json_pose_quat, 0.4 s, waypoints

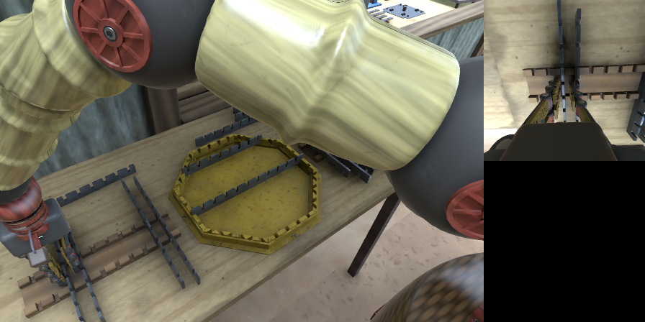R 591 494 34, 0 0 -100, 9 -100 0, 18. Base. Camera 141 358 662, 61 -38 -69, -50 -86 3
{"arm": {"position": [0.591, 0.494, 0.034], "rotation": [0.002, 0.999, 0.047, 0.001], "gripper": 0.018}, "base": [0.000, 0.000, 0.000]}

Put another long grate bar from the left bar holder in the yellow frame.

{"arm": {"rotation": [0.002, 0.999, 0.046, 0.000], "gripper": 0.000}}
